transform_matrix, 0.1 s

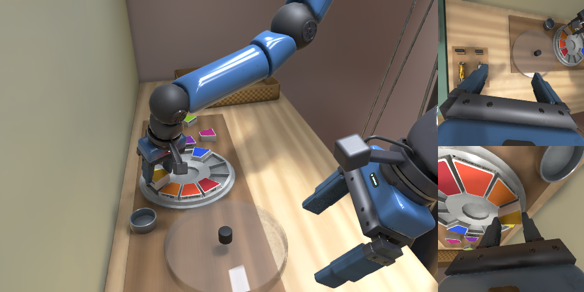R 604 -233 73, 11 -39 -91, 96 27 0, 45. L 494 197 213, 40 -37 -84, -47 -87 16, 94. Base. Camera 726 410 528, -35 -78 -52, -91 42 -3
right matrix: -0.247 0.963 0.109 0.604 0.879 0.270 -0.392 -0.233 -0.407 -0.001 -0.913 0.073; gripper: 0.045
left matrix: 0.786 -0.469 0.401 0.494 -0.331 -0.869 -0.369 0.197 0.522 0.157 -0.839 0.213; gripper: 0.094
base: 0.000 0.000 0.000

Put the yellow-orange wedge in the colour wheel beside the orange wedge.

right matrix: -0.248 0.963 0.109 0.604 0.879 0.270 -0.392 -0.234 -0.407 -0.002 -0.913 0.070; gripper: 0.040
left matrix: 0.786 -0.470 0.401 0.494 -0.331 -0.869 -0.369 0.197 0.522 0.157 -0.838 0.213
